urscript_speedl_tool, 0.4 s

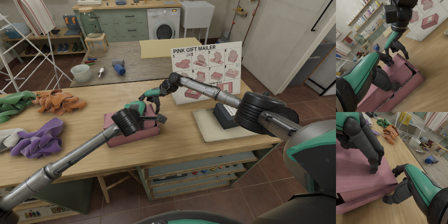R -93 520 503, -19 96 -18, -90 -10 41, 73, tips 15 3 124, 24 91 126, 6 90 125, -10 40 66, -21 39 60. L -107 469 398, -1 97 26, 5 26 -96, 62, tips 16 -8 125, 24 -85 125, 6 -86 125, -10 -41 64, -22 -39 58. Base. Head -19 46. Camera 573, 1 73 68, 100 -1 0

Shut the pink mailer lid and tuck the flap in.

speedl(in_tool([0.000, 0.000, 0.000, 0.00, 0.00, 0.00]), a=5) # right
rq_move(63) # right
set_thumb([0.000, 0.000, 0.000]) # right
set_index([0.000, 0.000, 0.000]) # right
set_middle([0.000, 0.000, 0.000]) # right
set_ring([0.000, 0.000, 0.000]) # right
set_little([0.000, 0.000, 0.000]) # right
speedl(in_tool([-0.002, -0.001, -0.006, 0.09, 0.00, 0.00]), a=5) # left
rq_move(137) # left
set_thumb([0.000, 0.000, 0.000]) # left
set_index([0.000, 0.000, 0.000]) # left
set_middle([0.000, 0.000, 0.000]) # left
set_ring([0.000, 0.000, 0.000]) # left
set_little([0.000, 0.000, 0.000]) # left
set_base([0.000, 0.000, 0.000])
set_head([0.00, 0.00])
